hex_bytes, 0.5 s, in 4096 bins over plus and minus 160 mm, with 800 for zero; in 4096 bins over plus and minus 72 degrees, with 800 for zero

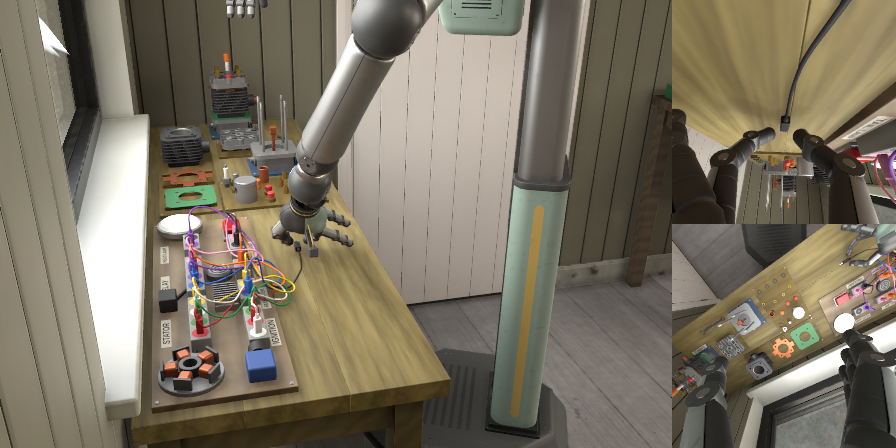R -188 231 1640, 0 100 0, -24 0 -97, 126, tips 0 -75 145, 23 74 147, 0 74 147, -23 74 147. L -83 656 1322, -13 78 61, -98 -2 -19, 20, tips 0 20 145, 23 -102 129, 0 -18 147, -23 -103 129. Base. Camera 686, 0 43 90, 100 1 0

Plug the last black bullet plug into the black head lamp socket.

8007FB8008008008000008008008008008008008008008008008008008837F48948077CF801D7D800800800800800800800800800800800800800800800
